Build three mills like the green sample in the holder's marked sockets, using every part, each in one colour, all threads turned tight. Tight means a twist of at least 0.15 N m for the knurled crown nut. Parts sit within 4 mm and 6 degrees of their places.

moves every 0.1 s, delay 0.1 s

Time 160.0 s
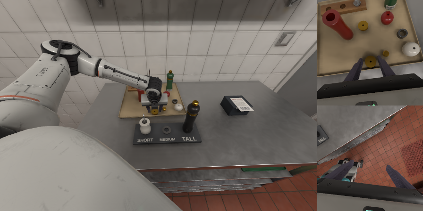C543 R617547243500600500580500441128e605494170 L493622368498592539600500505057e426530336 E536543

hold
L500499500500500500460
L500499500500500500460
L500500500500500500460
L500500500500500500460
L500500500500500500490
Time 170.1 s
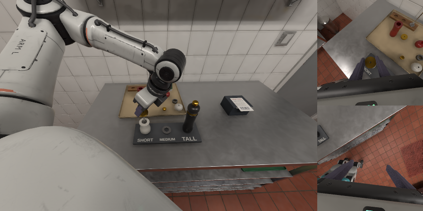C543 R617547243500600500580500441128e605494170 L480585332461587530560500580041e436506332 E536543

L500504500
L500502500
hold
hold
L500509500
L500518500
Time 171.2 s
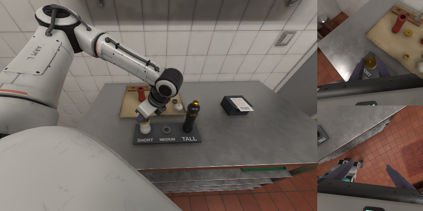C543 R617547243500600500580500441128e605494170 L479597332461587530560500580041e439512334 E536543

L500508500
hold
hold
hold
L499501500500500500520
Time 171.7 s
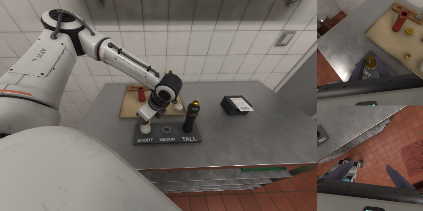C543 R617547243500600500580500441128e605494170 L480600332461587530560500580041e440513335 E536543

hold
hold
hold
hold
hold
L501494500e500493498
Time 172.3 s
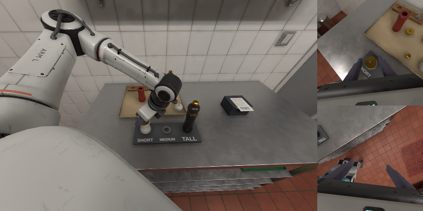C543 R617547243500600500580500441128e605494170 L479600332461587530560500580061e440514335 E536543

L501484500
L501471501
L502460502499499499500
L511461509498495497500
L524473520496490494500
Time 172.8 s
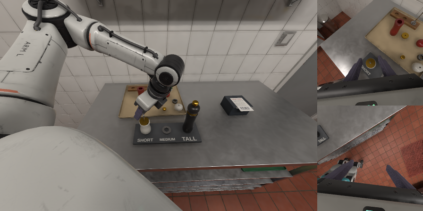C543 R617547243500600500580500441128e605494170 L481586333462588528559500581061e436508333 E536543

L534491527495487492500e514498501
L537510530495486491500
L538522531496485490500
L538526532497485490500
L539526532497486489500
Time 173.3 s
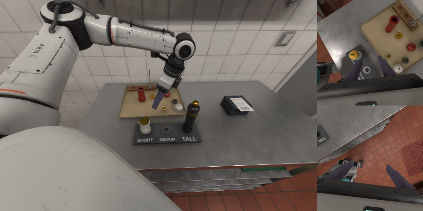C543 R617547243500600500580500441128e605494170 L499587348471595510536501593061e444510334 E536543

L539526532498486489500e524518505
L539527532499485489500e525518503
L539526533500485488500e527521503
L538526532500486489500e527524501
L536525530501487489500e527523500
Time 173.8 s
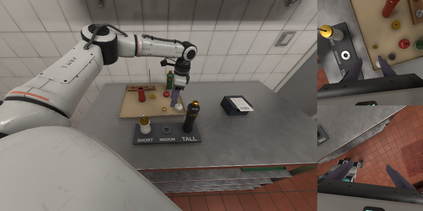C543 R617547243500600500580500441128e605494170 L521601366489599500509501600061e458521336 E536543

L528523524501489491500
L517519515501493495500
L508514507
L503507502502500499500
hold
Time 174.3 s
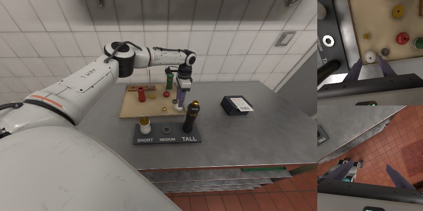C543 R617547243500600500580500441128e605494170 L531611374499600500495500600061e469531335 E536543

hold
hold
hold
L501508501
L502517501
L501521501
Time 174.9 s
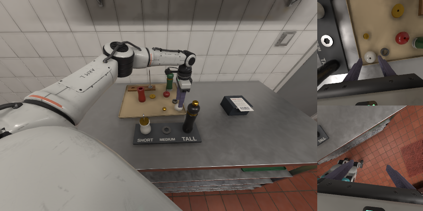C543 R617547243500600500580500441128e605494170 L531612375500600501495499600061e469531335 E536543

L500520501
L500517500500499499500
L500512500
L500506500500500500500
hold
